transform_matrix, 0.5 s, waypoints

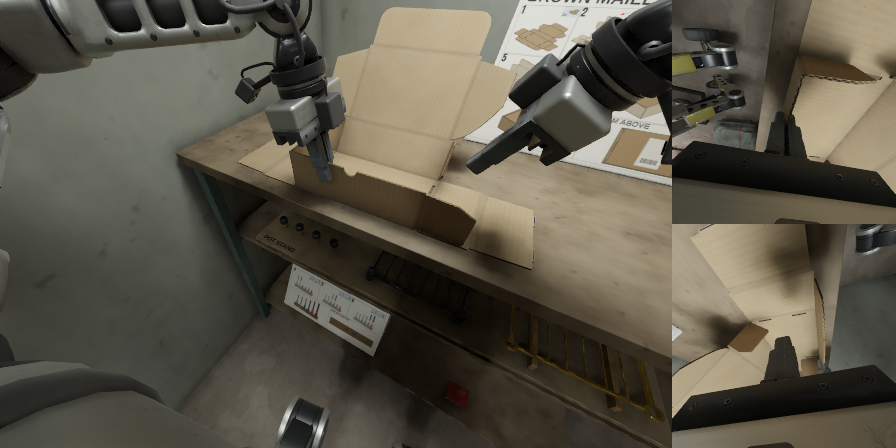R 447 -52 109, 25 43 -87, -95 26 -15, 0. L 432 157 57, 3 -22 -98, 98 -18 7, 2. Base. Head 20 45. Camera 117 27 278, 67 24 -70, 34 -94 0
right matrix: -0.158 -0.954 0.254 0.447 -0.866 0.258 0.428 -0.052 -0.474 -0.153 -0.867 0.109; gripper: 0.000
left matrix: 0.191 0.981 0.027 0.432 0.959 -0.181 -0.217 0.157 -0.208 0.068 -0.976 0.057; gripper: 0.002
base: 0.000 0.000 0.000
head: 0.345 0.782

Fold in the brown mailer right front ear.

right matrix: -0.160 -0.974 0.160 0.371 -0.853 0.218 0.474 -0.048 -0.497 -0.061 -0.866 0.044
left matrix: 0.191 0.981 0.025 0.432 0.959 -0.182 -0.216 0.157 -0.207 0.065 -0.976 0.056; gripper: 0.000
head: 0.344 0.780
